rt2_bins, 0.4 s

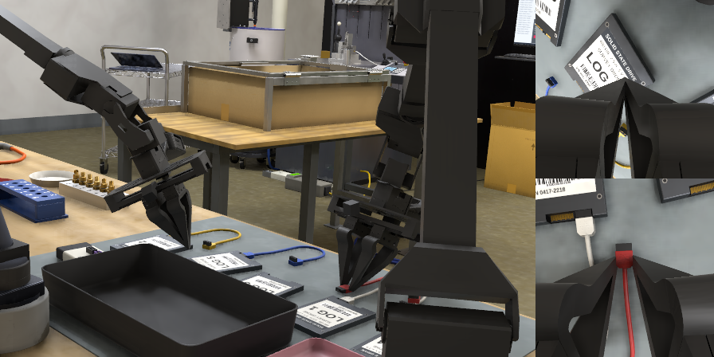R 378 -218 864, -42 10 -90, 24 97 0, 13. L 299 4 889, 25 -39 -89, -39 79 -46, 0. Camera -444 -658 1206, 80 57 -22, 59 -81 5

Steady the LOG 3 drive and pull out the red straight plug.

0 128 127 128 128 129 128 146 128 128 128 128 128 128 255
